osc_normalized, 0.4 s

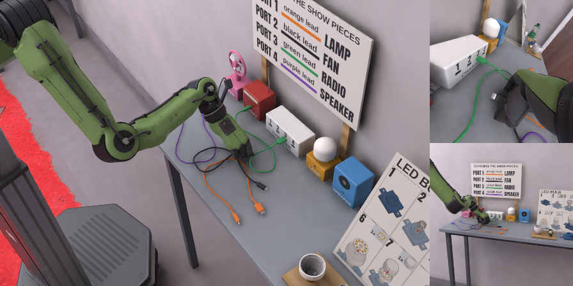R 386 -493 -1, 18 -2 -98, -25 -97 -3, 5, tips 18 32 105, 18 61 107, 7 44 70, -10 40 62. Base. Camera -347 -1154 1127, 47 49 -74, 66 -75 -8

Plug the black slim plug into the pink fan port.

[-0.004, 0.000, 0.026, 0.000, 0.032, -0.052, 1.00, -0.003, 0.019, -0.006, 0.001, -0.022, -0.008, 0.000, 0.000, -0.020, 0.000, 0.007, -0.030, 0.000, 0.000, 0.000]
